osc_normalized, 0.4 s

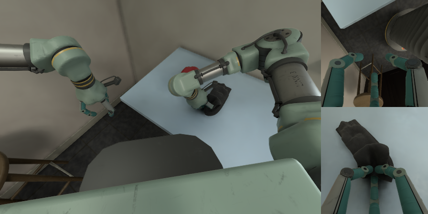R 420 -281 844, 7 -66 -75, -90 28 -33, 7, tips 0 -13 144, 10 4 143, -10 5 143. L 401 177 931, 0 0 -100, -63 -78 0, 60, tips 0 38 147, 33 -19 147, -33 -19 147. Base. Head -8 56. Camera 96 -9 1361, 55 -8 -83, -14 -99 0

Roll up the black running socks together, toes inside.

[0.057, -0.093, 0.180, 0.389, 0.070, 0.185, 1.00, 0.000, 0.012, 0.000, -0.008, -0.001, -0.003, 0.007, -0.007, -0.003, -0.001, -0.001, 0.001, 0.000, 0.000, 0.000, 0.16, 0.000, 0.000, 0.000, 0.000, 0.000, 0.000, 0.000, 0.000, 0.000, 0.000, 0.000, 0.000, 0.000, 0.000]
